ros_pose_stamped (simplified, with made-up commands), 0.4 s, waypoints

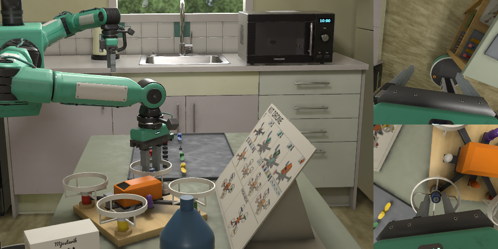R 410 -631 867, -1 0 -100, -79 -62 1, 31. L 418 276 1023, 0 0 -100, 0 -100 0, 110. Base. Camera 157 -2013 1341, 24 94 -24, 97 -25 -1
right_pose: {position: {x: 0.4101, y: -0.6306, z: 0.8671}, orientation: {x: 0.899, y: -0.438, z: -0.002, w: 0.003}}
right_gripper: {position: 0.0308}
left_pose: {position: {x: 0.4177, y: 0.2758, z: 1.0234}, orientation: {x: -1.000, y: 0.000, z: 0.001, w: 0.000}}
left_gripper: {position: 0.1100}
base: {forward: 0.0000, left: 0.0000, turn_left: 0.000}

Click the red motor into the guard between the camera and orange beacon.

right_pose: {position: {x: 0.4095, y: -0.6293, z: 0.8925}, orientation: {x: 0.899, y: -0.439, z: -0.001, w: 0.003}}
left_pose: {position: {x: 0.4172, y: 0.2761, z: 1.0234}, orientation: {x: -1.000, y: 0.000, z: 0.001, w: -0.001}}
base: {forward: -0.0001, left: 0.0002, turn_left: 0.000}
